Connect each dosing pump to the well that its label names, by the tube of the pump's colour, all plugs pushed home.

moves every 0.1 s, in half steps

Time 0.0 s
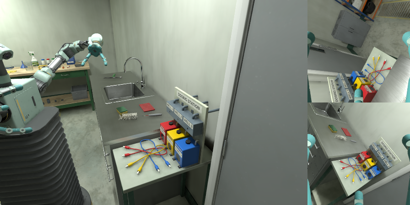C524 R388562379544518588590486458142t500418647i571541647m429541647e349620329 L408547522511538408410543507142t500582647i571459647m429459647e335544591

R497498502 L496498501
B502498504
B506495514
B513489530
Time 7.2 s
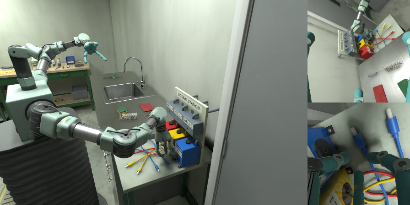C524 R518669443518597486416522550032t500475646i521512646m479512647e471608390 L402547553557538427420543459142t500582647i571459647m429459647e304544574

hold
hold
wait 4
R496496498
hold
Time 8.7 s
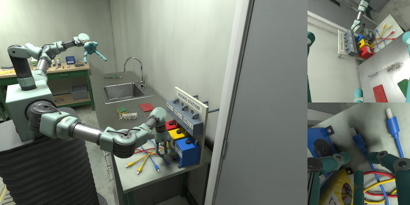C524 R518669443518597486416522550032t500475646i521512646m479512647e471608390 L402547553557538427420543459142t500582647i571459647m429459647e304544574

R497532488e499502498
R498538487e498510501
R499538488500502500500
R499534491
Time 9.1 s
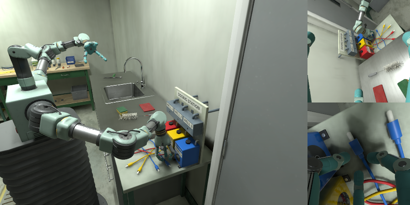C524 R517675441517597486417522550032t500475646i521512646m479512647e471609389 L402547553557538427420543459142t500582647i571459647m429459647e304544574

R498526494
R498518497
hold
hold
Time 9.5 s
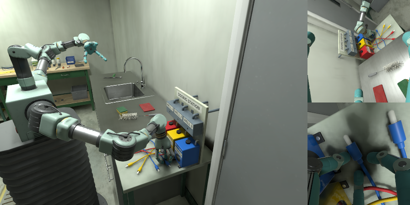C524 R517678441518597486417522551031t500475646i521512646m480511646e470611389 L402547553557538427420543459142t500582647i571459647m429459647e304544574

Rm498501501
Rm498502501
hold
hold
R498506497t500505500i497498500m502499501
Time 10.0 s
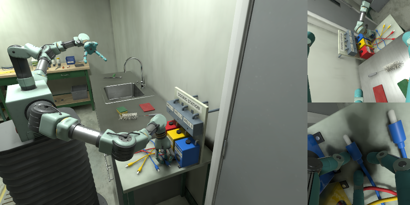C524 R517678441518597486417522551031t500475646i521512646m480511646e470611389 L402547553557538427420543459142t500582647i571459647m429459647e304544574

R498510497i497498501
Rt500505500m503499501
Rt500505500i497498501m503499501
Rt500505500i496499500m503500501
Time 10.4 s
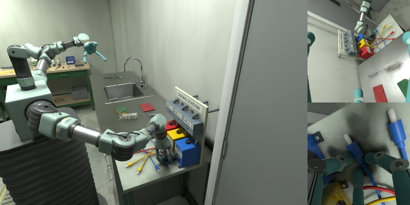C524 R517678441518597486417522551022t500482647i517509646m483508646e470612389 L402547553557538427420543459142t500582647i571459647m429459647e304544574

Rt500505500i496499500m503499501
Rt500500499i499500501m503499501
Rt500499500i501501501m503499501
Rm503499501
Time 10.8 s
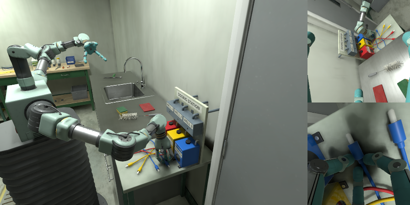C524 R517678441517597486417522551016t500483647i515508646m488506646e470612389 L402547553557538427420543459142t500582647i571459647m429459647e304544574

Rm504499501
Rm504499501
Rm504499501
Rm504499501
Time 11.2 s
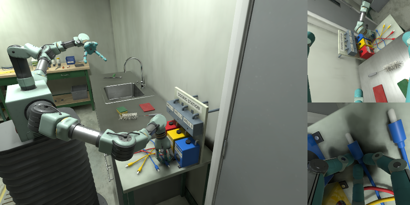C524 R517679441518597486417522551013t500482647i515508646m492503646e470612390 L402547553557538427420543459142t500582647i571459647m429459647e304544574

Rm504499501
Rm505498500
Rm505498500
Rt500508497i492497497m509496495
